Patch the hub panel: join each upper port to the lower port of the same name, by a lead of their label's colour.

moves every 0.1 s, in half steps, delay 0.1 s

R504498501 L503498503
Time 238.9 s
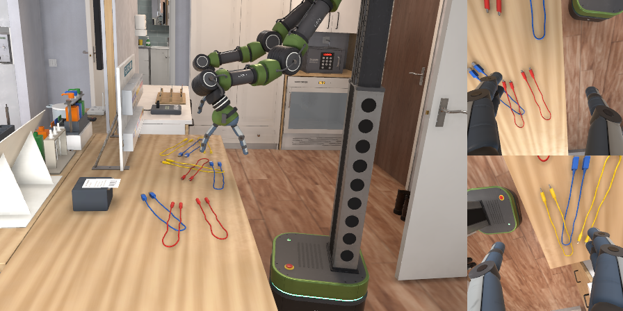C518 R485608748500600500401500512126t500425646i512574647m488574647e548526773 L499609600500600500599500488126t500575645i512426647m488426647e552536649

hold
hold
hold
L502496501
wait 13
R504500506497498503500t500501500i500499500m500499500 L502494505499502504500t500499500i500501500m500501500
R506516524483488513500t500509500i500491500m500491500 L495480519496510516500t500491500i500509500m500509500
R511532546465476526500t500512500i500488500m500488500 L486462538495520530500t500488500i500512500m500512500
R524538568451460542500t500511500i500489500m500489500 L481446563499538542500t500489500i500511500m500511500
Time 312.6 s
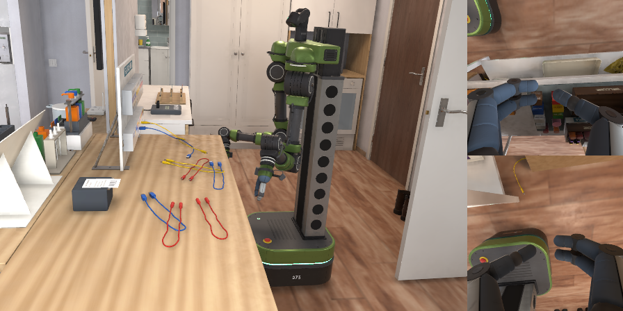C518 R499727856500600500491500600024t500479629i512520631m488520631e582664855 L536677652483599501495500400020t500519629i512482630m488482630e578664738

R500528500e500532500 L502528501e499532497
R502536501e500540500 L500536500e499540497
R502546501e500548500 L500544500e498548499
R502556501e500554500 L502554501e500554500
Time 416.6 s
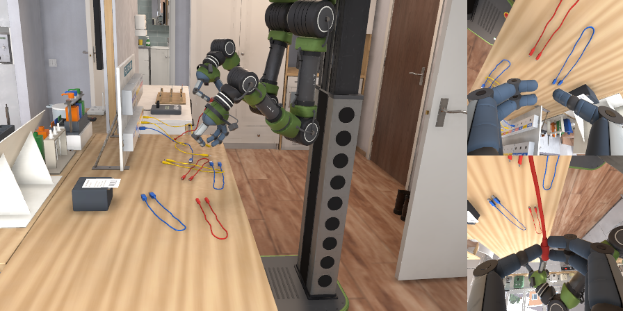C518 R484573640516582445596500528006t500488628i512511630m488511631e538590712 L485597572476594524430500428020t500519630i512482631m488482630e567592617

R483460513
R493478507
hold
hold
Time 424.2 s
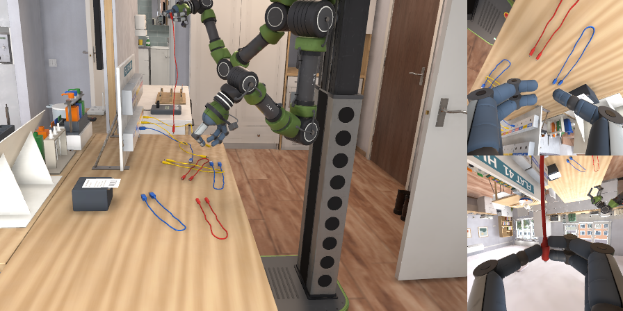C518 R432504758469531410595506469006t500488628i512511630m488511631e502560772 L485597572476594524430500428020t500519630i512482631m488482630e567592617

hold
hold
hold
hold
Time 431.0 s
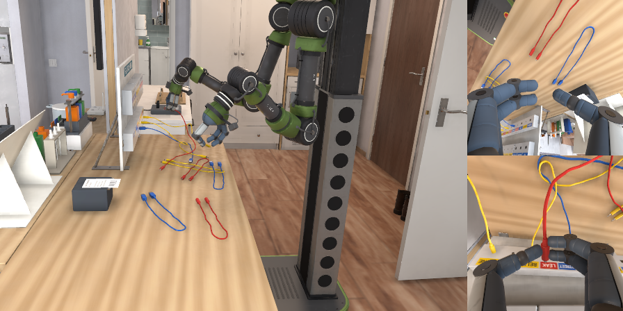C518 R427615758474596492532500405006t500488628i512511630m488511631e528588732 L485597572475594524430500428020t500519630i512482631m488482630e567592617

R442572591509528468500
R440558576507522471500
R437540547505514482500
R435524520
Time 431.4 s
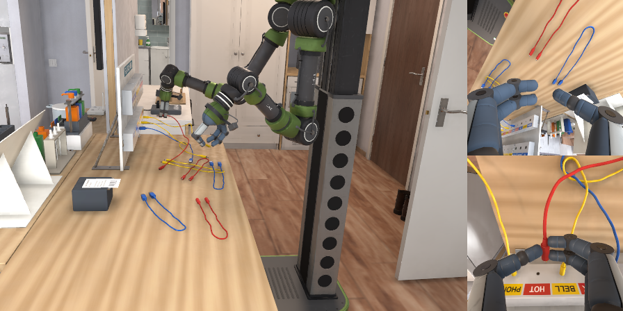C518 R418624770488599497520500402006t500488628i512511630m488511631e515582735 L485597572476594524430500428020t500519630i512482631m488482630e567592617

R433516500
R440510493
R457506494t500507496
R473502497t500506498i500494497m500495498
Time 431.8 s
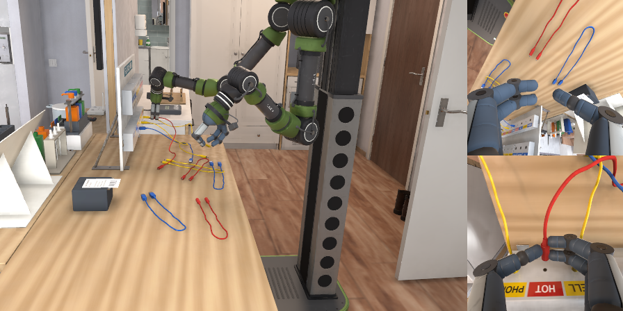C518 R408628771490600498518500402006t500488628i512511630m488511631e503575738 L485597572476594524430500428020t500519630i512482631m488482630e567592617

Rt500505498m500496498
hold
hold
hold
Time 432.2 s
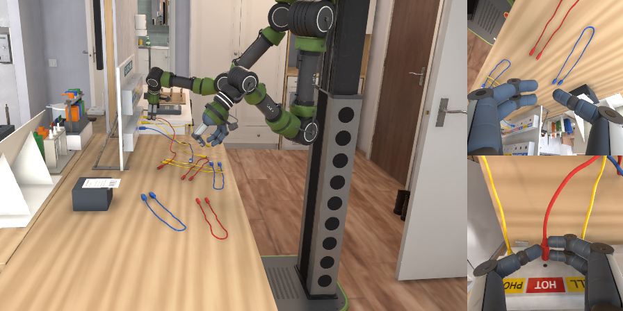C518 R405628770490599498518500402006t500488628i512511630m488511631e499572738 L485597572476594524430500428020t500519630i512482631m488482630e567592617

R503500499
hold
hold
R502500501
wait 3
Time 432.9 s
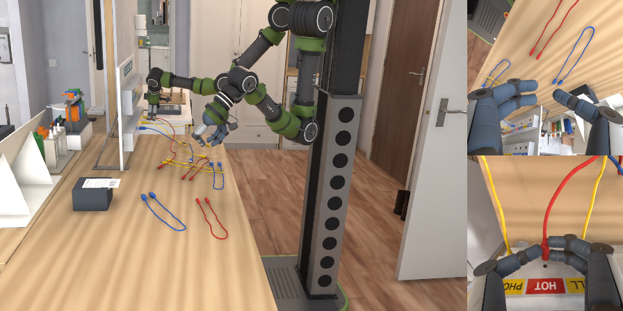C518 R405628770490599498518500402006t500488628i512511630m488511631e499572738 L485597572476594524430500428020t500519630i512482631m488482630e567592617

R498498499501500503500t500507496m500495498
R494500498500502504500t500509494i500492495m500492496
R489500498500502507500t500510494i500491495
R487500499500502507500
R488502500
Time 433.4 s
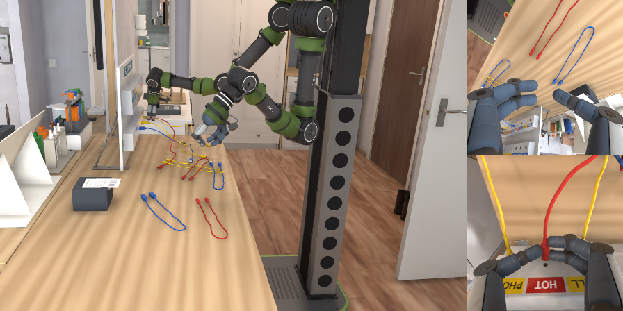C518 R404628770488599498517500402005t500488628i512511630m488511631e499572738 L485597572476594524430500428020t500519630i512482631m488482630e567592617

R491504499
R494504498
R494504498499500502500
R496502500
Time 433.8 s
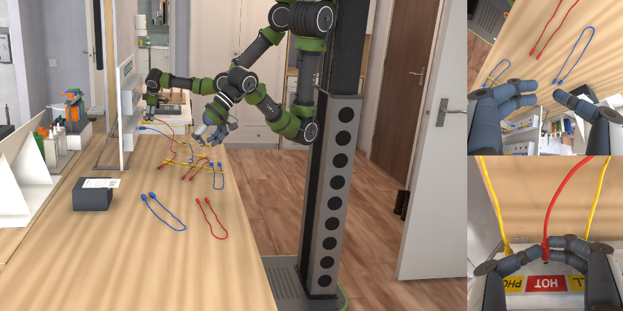C518 R402629770486599498517501401005t500489628i512511630m488511631e498572738 L485597572476594524430500428020t500519630i512482631m488482630e567592617

R496502500
R496498500
R496498500
R494496498
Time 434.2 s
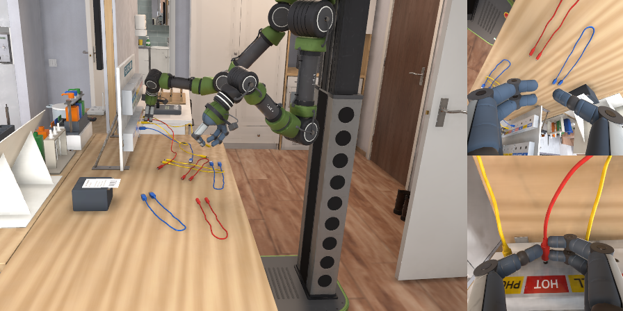C518 R401630770486599498517500401005t500489628i512511630m488511631e497571738 L485597572476594524430500428020t500519630i512482631m488482630e567592617

R494496498
R494496498t500510494i500490495m500491496
Rt500511493i500489494m500490495
Rt500513492i500488494m500489494
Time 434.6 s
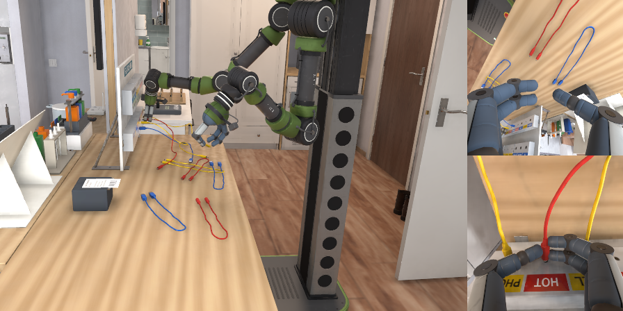C518 R401630770486599498517500401005t500489628i512511630m488511631e497570738 L485597572475594524430500428020t500519630i512482631m488482630e567592617

Rt500513491i500488493m500489493
hold
Ri500487493
hold
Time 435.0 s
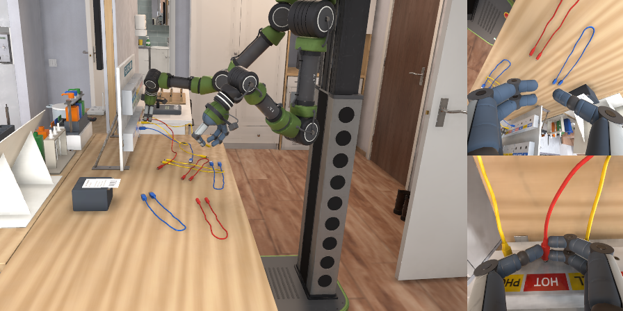C518 R401630770486599498517500401004t500489627i512511630m488511631e496570738 L485597572476594524430500428020t500519630i512482631m488482630e567592617

hold
R491496499t500518487i500483489m500484490
R485496498t500519485i500481488m500482488
R481496497t500519485
R478498498i500480487
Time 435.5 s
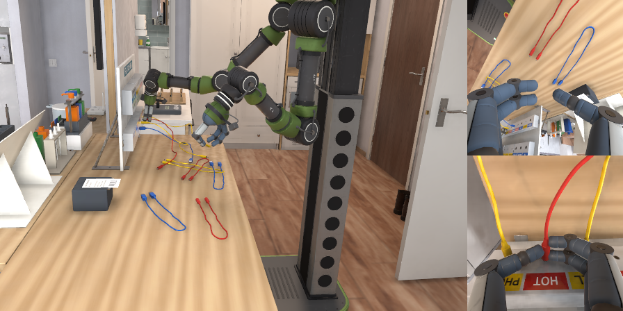C518 R400630770486599498517500401004t500490626i512511630m488511631e496570738 L485597572475594524430500428020t500519630i512482631m488482630e567592617

R479496499t500518487
Rt500518486i500481489m500481488
R491496499
R500494500
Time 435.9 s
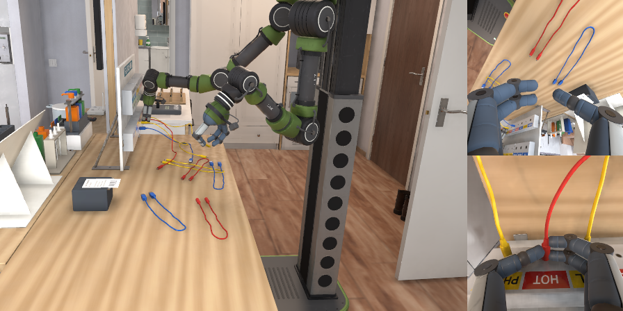C518 R399630770486599498517500401003t500491626i512511630m488511630e494568738 L485597572475594524430500428020t500519630i512482631m488482630e567592617

hold
hold
hold
hold
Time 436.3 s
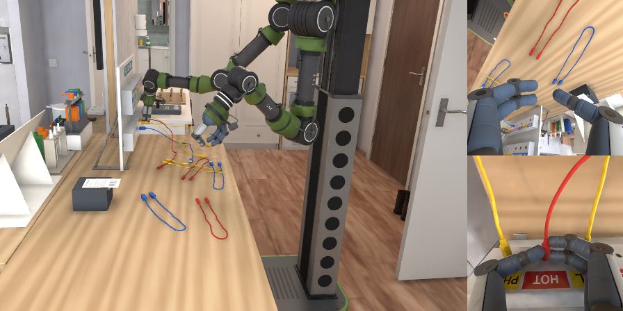C518 R399630770486599498517500402003t500491626i512511630m488511630e495569738 L485597572476594524430500428020t500519630i512482631m488482630e567592617

R498496499t500514490i500485491m500485491
Rt500505497i500494498m500495498
Rt500499500i500501500m500501500
Rt500498500i500502500m500502500
Rt500498499i500503499m500503499
Rt500497499i500503499m500503499
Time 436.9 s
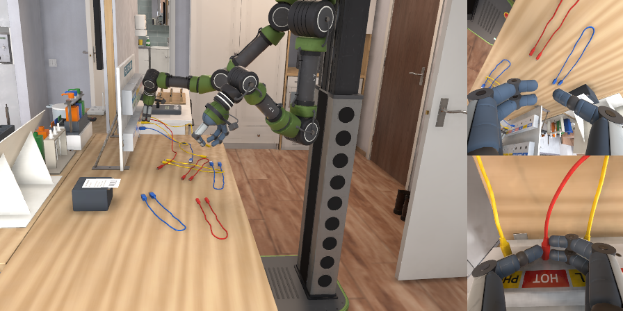C518 R399630770485599498517500401008t500488626i512514631m488513631e495569738 L485597572475594524430500428020t500519630i512482631m488482630e567592617

Rt500493502i500505500m500507500
Rt500493503i500505500m500507500
Rt500496503i500502500m500507500
hold
